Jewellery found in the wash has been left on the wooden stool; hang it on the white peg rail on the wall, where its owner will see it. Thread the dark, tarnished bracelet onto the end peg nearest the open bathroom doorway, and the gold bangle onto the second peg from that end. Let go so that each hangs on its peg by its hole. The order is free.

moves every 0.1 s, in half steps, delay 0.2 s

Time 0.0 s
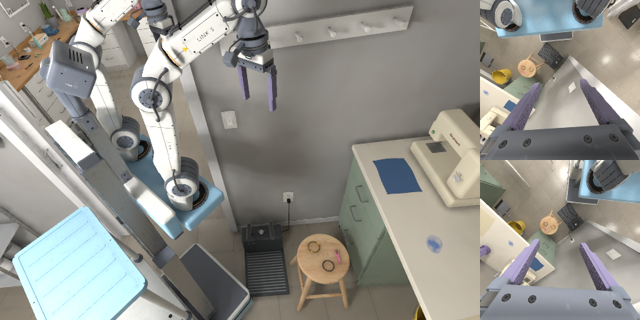C546 R495608400500600500427500569080e433583392 L425608471500600500427500569080e364582456

hold
R500502500 L500502500
R500506500e500508500 L500506500e500508500
R500514500e500516500 L500514500e500516500
R500524500e500526500 L500524500e500526500
R500534500e500534500 L500534500e500534500
R500542500e500544500 L500542500e500544500
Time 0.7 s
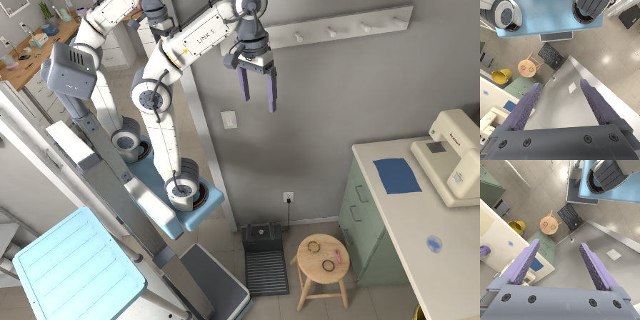C546 R495610400500600500427500569080e433585392 L425610471500600500427500569080e364584456

R500550500e500550500 L500550500e500550500
R500558500e496554500 L500558500e496554498
R500566500e492554498 L500566500e492554498
R500564500e494554499 L500564500e494554499
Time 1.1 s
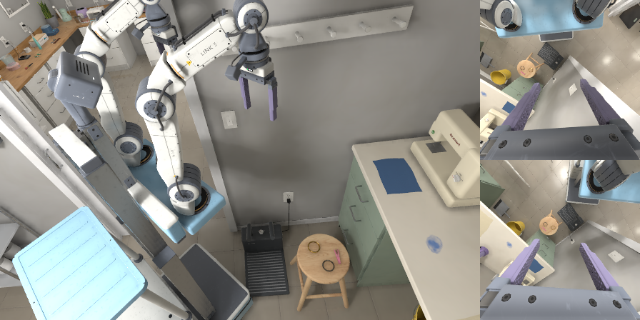C546 R495618400500600500427500569080e433592392 L425618472500600500427500569080e364592456

R500558500e496554500 L500558500e496554498
R500552500e500554500 L500552500e500554500
R500552500e500554500 L500552500e500554500
R498552499e500554500 L498554499e500554500
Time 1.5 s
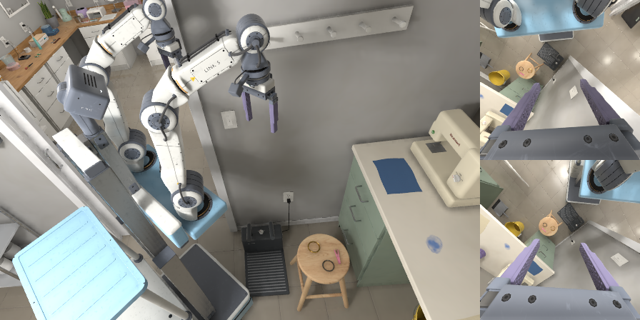C546 R495628400500600500427500569080e432601392 L425628472500600500427500569080e363601456

R500556500e500554500 L500556500e500554500
R500552500e500554500 L500552500e500554500
R500554500e500554500 L500554500e500554500
R500552500e500554500 L500552500e500554500
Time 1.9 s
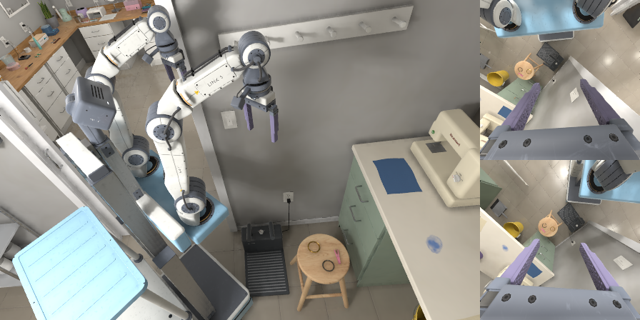C546 R495637400500600500427500569080e432610392 L425637471500600500427500569080e363610456

R500552500e500554500 L500552500e500554500
R500550500e500554500 L500550500e502554501
R500554500e500554500 L500554500e500554500
R500554500e500554500 L500554500e500554500
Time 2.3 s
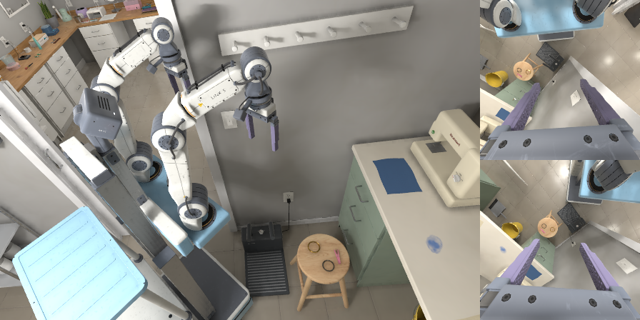C546 R495646400500600500427500569080e432619392 L425646472500600500427500569080e363619456

R500554500e500554500 L498554499e500554500
R498554499e498554499 L498554499e498554499
R500554500e500554500 L498554499e500554500
R500552500e500554500 L500552500e502554501
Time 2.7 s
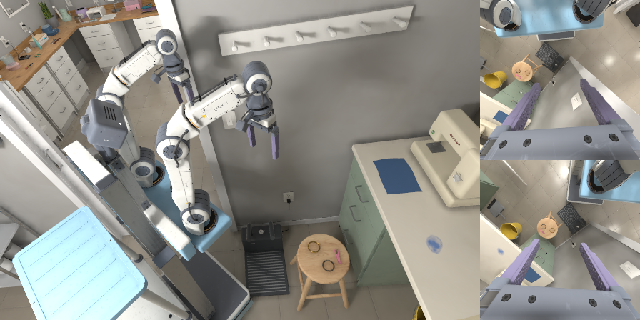C546 R495655400500600500427500569080e432628392 L425655471500600500427500569080e363628456

R500554500e500554500 L500554500e500554500
R500552500e500554500 L500552500e502554501
R500554500e498554499 L500554500e500554500
R500552500e500554500 L500552500e502554501
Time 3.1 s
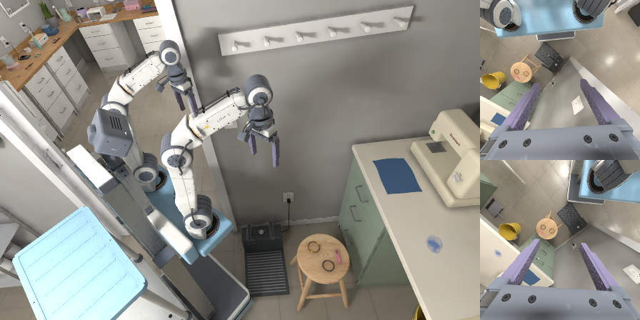C546 R495664400500600500427500569080e432637392 L425664471500600500427500569080e363637456

R500554500e500554500 L500554500e500554500
R500554500e500554500 L500554500e500554500
R500552500e500554500 L500552500e500554500
R500552500e500554500 L500552500e502554501
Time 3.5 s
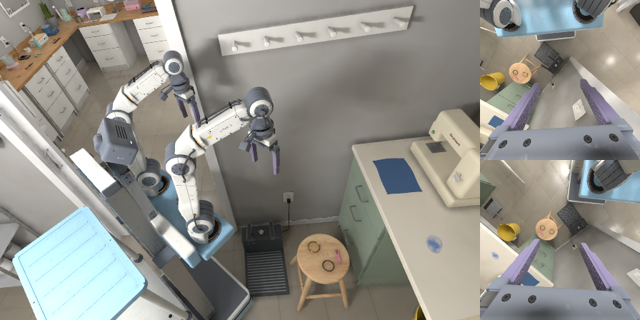C546 R495673400500600500427500569080e432646392 L425673471500600500427500569080e363646456

R500552500e500554500 L500552500e500554500
R500554500e500554500 L500554500e500554500
R500554500e500554500 L500554500e500554500
R500554500e500554500 L500554500e500554500
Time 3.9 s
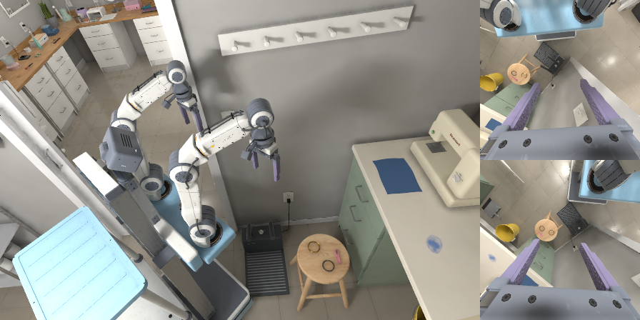C546 R495682400500600500427500569080e432655392 L425682471500600500427500569080e363655456

R500552500e500554500 L500552500e500554500
R500552500e500554500 L500552500e500554500
R500548500e502554501 L500548500e504554502
R500542500e506554501 L500542500e508554502
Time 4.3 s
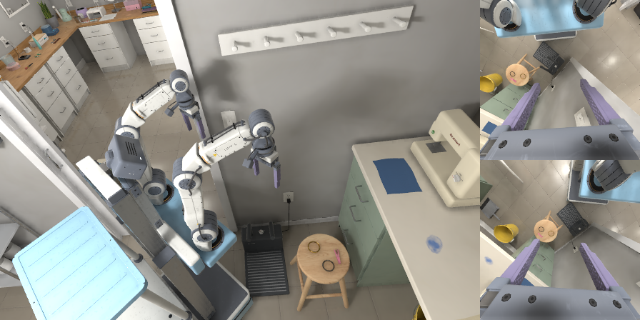C546 R495691400500600500427500569080e432664392 L425691471500600500427500569080e363664456

R500532500e506544501 L500532500e506544501
R500524500e504532500 L500522500e504532502
L500514500
hold
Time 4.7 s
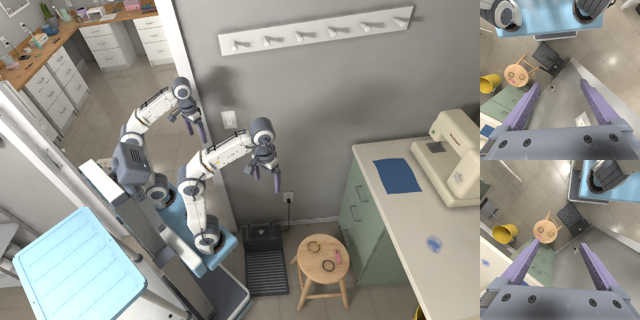C546 R495697400500600500427500569080e433672392 L425697472500600500427500569080e364672456

hold
hold
R498506499
R496522500500500504500
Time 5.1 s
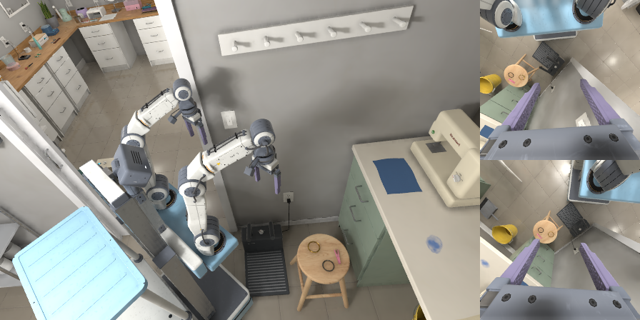C546 R495698400500600500427500569080e433672392 L425698472500600500427500569080e364672456

R492546503502500510500
R492580507504498515500
R491612509507498519500
R495640511507500521500
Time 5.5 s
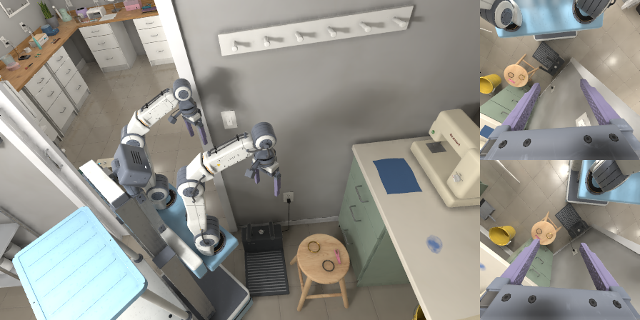C546 R494704400496600501427496568080e431672392 L425698472500600500427500569080e364672456

R498658514509502522500
R501666516509504522500
R505668518509504522500
R509668518510506520500
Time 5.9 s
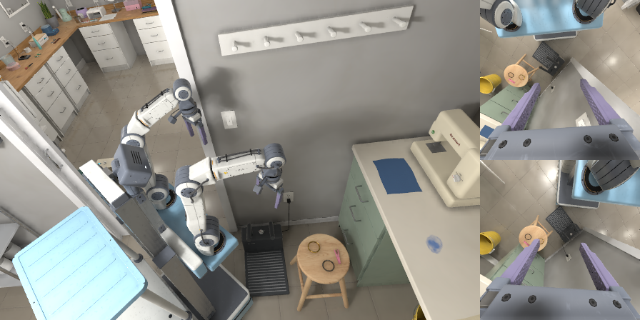C546 R494729403483598506429484568080e432672392 L425698472500600500427500569080e364672456

R511668519510508520500
R516668517509510518500
R521668517508510515500
R527668513506512512500
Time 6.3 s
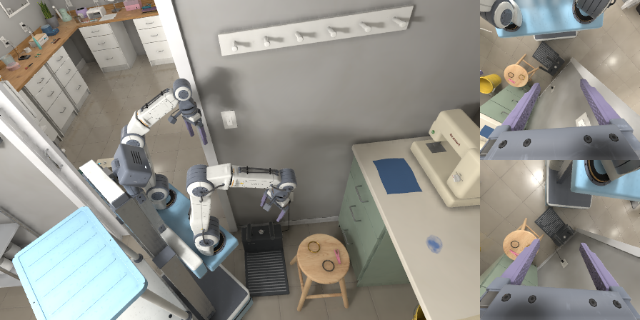C546 R496757406471595512434471570080e444674393 L425698472500600500427500569080e364672456

R531666513504512511500
R540666510503514508500
R547664509503514504500
R553662505501514498500
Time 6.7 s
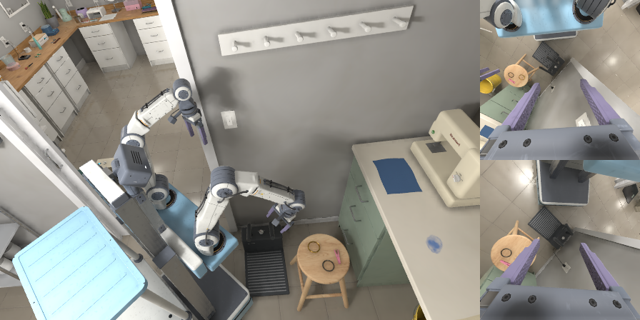C546 R501785408465592517442464573080e465681394 L425698472500600500427500569080e364672456

R561660503498514495500
R566660501498514490500
R572658497497512488500
R578656495497512483500
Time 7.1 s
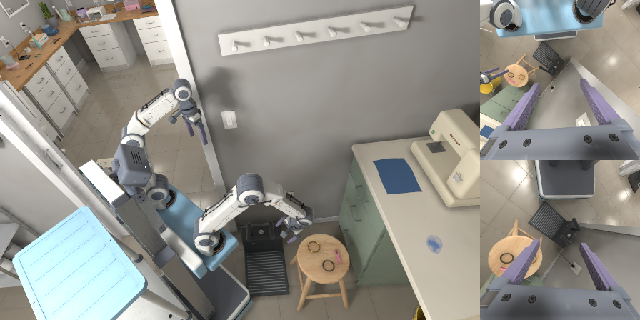C546 R510812409467592520447465577080e485696394 L425698472500600500427500569080e364672456

R586654492496512480500
R591650491495512478500
R599646488495512473500
R604642486492512470500
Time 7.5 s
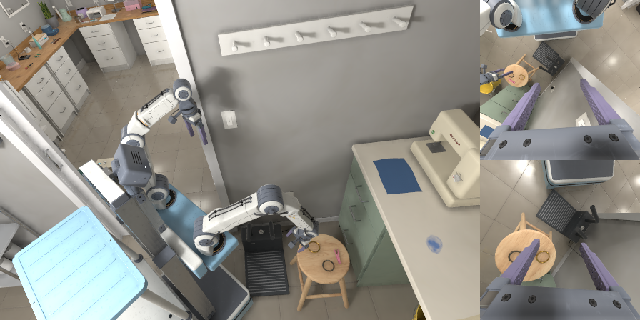C546 R524838408477595520450471582080e499715394 L425698472500600500427500569080e364672456

R610638484493512468500
R617634483492512465500
R622626481492510461500
R622614481492510461500
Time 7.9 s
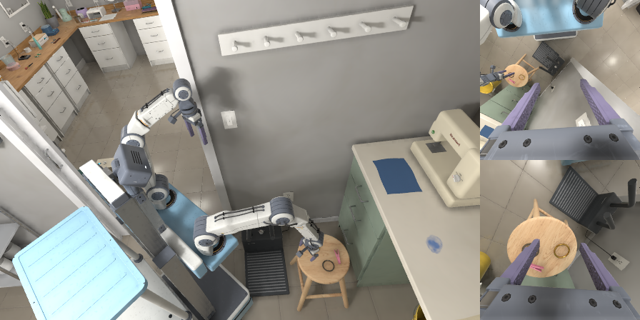C546 R541862405495598517452483586080e507736394 L425698472500600500427500569080e364672456

R616596480494510462500
R596572484496508467500
R572550488495506473500
R546526493
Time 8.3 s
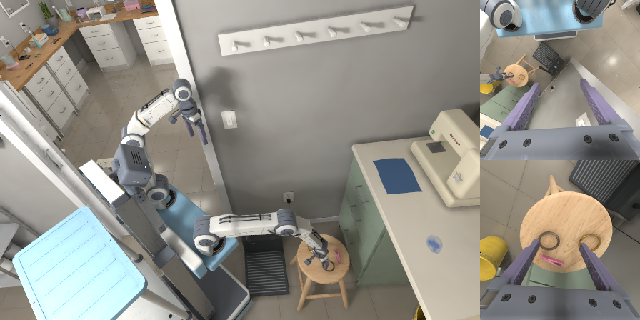C546 R560879402516598513454495589080e509756393 L425698472500600500427500569080e364672456

hold
hold
hold
hold
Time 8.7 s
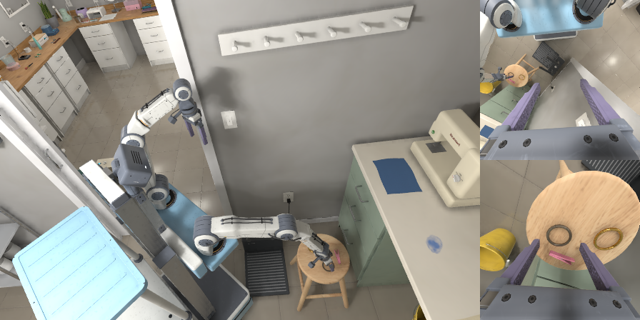C546 R565883401523597511455500589080e509761393 L425698472500600500427500569080e364672456

hold
R505510503501500498500
R510522503
R515538505
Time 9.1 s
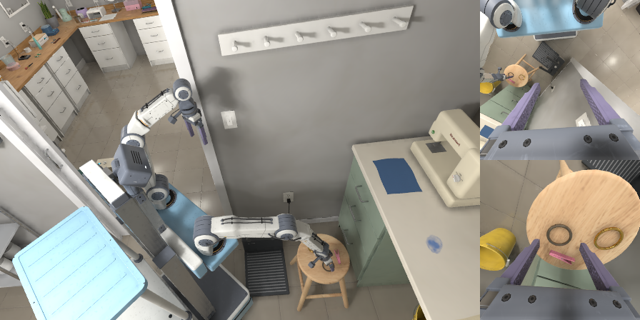C546 R566883401523597511455500589080e509761393 L425698472500600500427500569080e364672456

R517548506
R517552506
R513550506
R507540503
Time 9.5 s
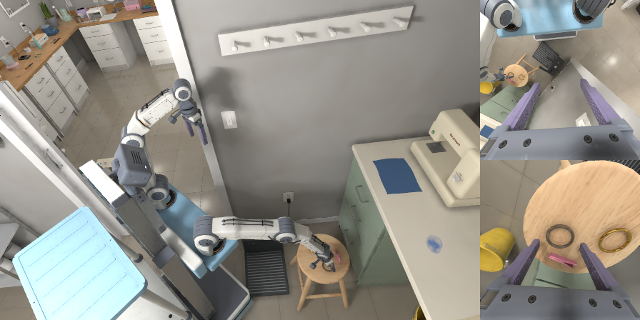C546 R568890402523597512455500589080e508771394 L425698472500600500427500569080e364672456

R504530502
hold
R500508500
R500504500501500498460
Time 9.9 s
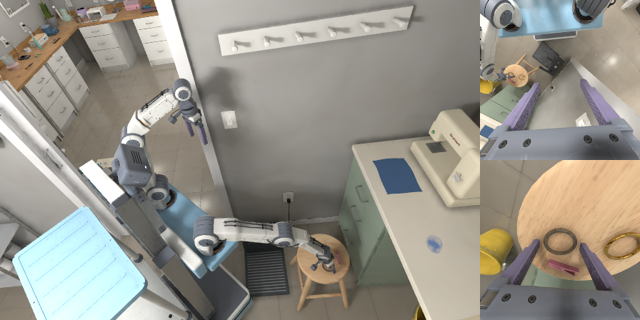C546 R569896403523597512455500589080e506779394 L425698472500600500427500569080e364672456

R500504500501500498460
R500504500500500500460
R500504500500500500490
R500504500500500500490
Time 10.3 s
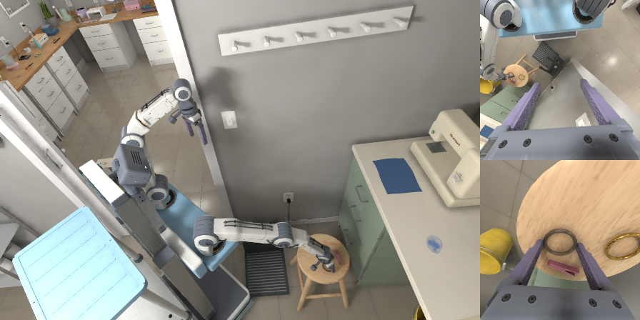C546 R569896403524596512455500589066e506779394 L425698472500600500427500569080e364672456

R500504500500500500490
hold
hold
hold
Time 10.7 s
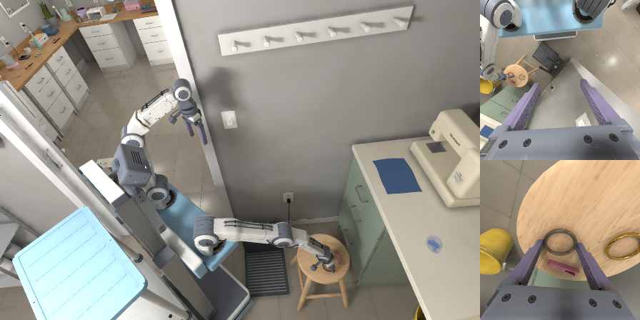C546 R570896403524596512455500589066e506779394 L425698472500600500427500569080e364672456

hold
hold
R496484500
R490462502501500503500
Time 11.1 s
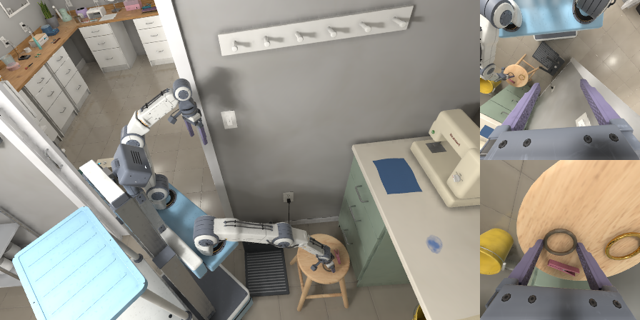C546 R570896403524596512455500589066e506779394 L425698472500600500427500569080e364672456

R484422506502502505500
R471392510502502510500
R445376522506504516500
R417370533507506521500
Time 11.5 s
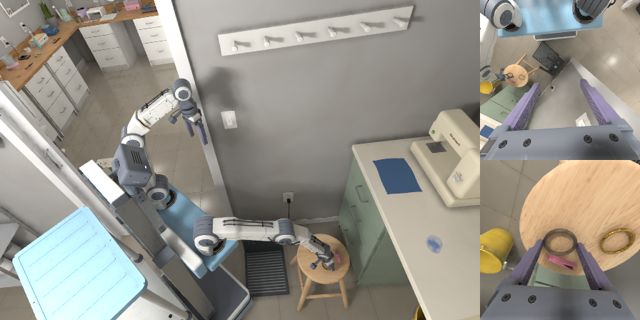C546 R567886403522597512456498590066e509766394 L425698472500600500427500569080e364672456

R401368543511508523500
R397366548511510523500
R401364552513510519500
R409360556514510518500
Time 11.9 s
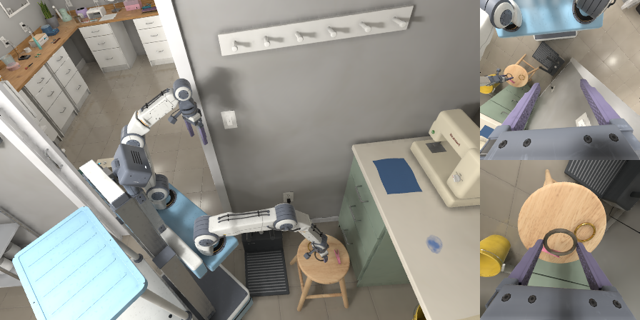C546 R553864410512598517460489591066e508739397 L425698472500600500427500569080e364672456

R419356557514508511500
R429352559514508507500
R439350562516508503500
R449348564517508497500
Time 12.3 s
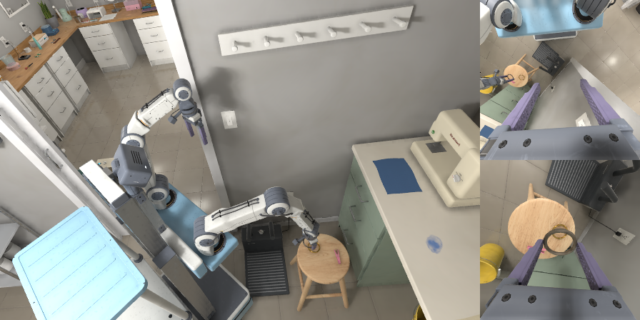C546 R540841419506597523466480592066e499715400 L425698472500600500427500569080e364672456

R458346569519506493500
R467344568519504489500
R475344570520502485500
R481342571522502482500
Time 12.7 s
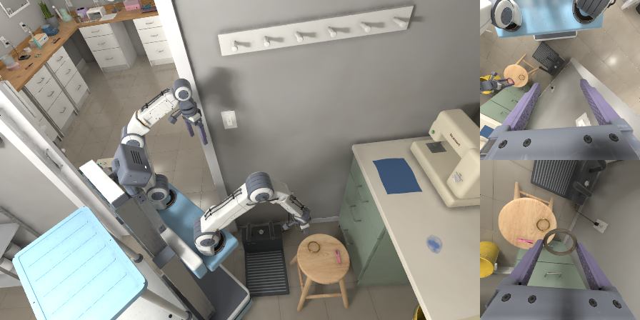C546 R532815430510594532469472591066e483695402 L425698472500600500427500569080e364672456

R487342574524502478500
R491340573525500476500
R493340574527498475500
R493340574528496474500
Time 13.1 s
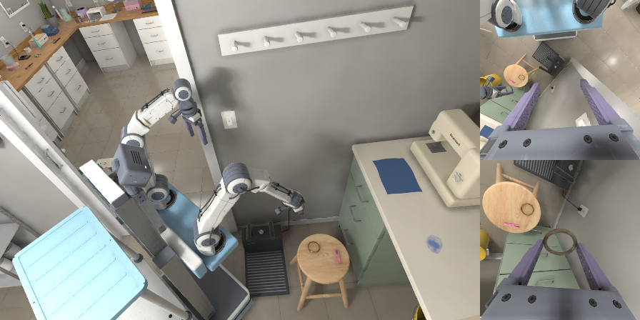C546 R530789442522587544467465587066e465682401 L425698472500600500427500569080e364672456

R491338573528496474500
R491336573529494472500
R489336573529494472500
R486336571529492472500
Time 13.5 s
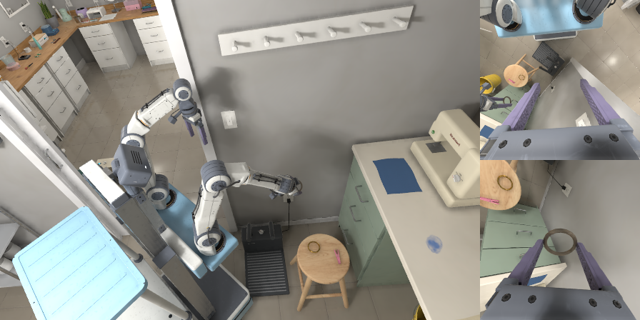C546 R528762454533575557459457580066e448675398 L425698472500600500427500569080e364672456

R480336568528490474500
R476334568528488474500
R471336566528488474500
R466336566530486475500
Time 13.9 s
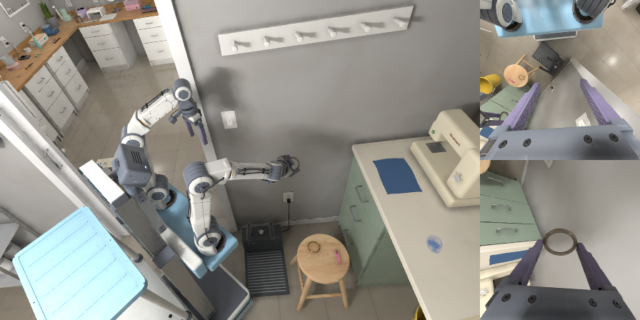C546 R526734466540559570448452571066e436673395 L425698472500600500427500569080e364672456

R460336561530486475500
R456336559529484476500
R451336556529484476500
R445336554531482477500
